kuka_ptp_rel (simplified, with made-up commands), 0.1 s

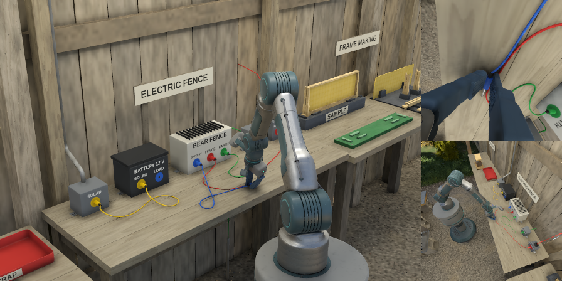R joints 53 41 105 -11 12 70, 406 -509 15, 20 -32 -93, 89 -34 31, 12. Torso joints 166. Base. Camera -340 1415 1111, 40 -83 -40, -90 -43 0

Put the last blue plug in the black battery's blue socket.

PTP_REL {A1 0.05, A2 -1.19, A3 0.07, A4 0.99, A5 1.10, A6 -1.03}
GRIP(2.1)
